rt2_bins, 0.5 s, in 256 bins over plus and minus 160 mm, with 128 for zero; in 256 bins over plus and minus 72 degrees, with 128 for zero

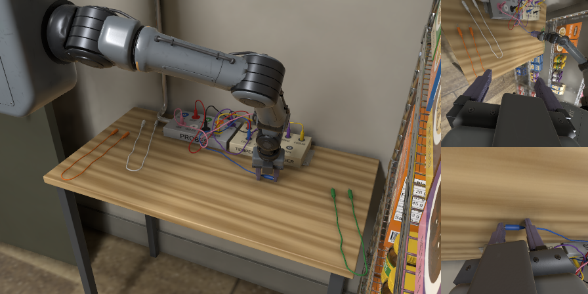R 426 -516 19, 33 9 -94, -26 96 0, 44. L 350 145 372, 3 -73 -68, -32 -65 69, 94. Base. Camera -647 -811 844, 77 33 -54, 39 -92 0

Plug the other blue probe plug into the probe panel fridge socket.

0 128 128 144 128 128 128 135 128 128 128 128 128 128 0 128 128 128
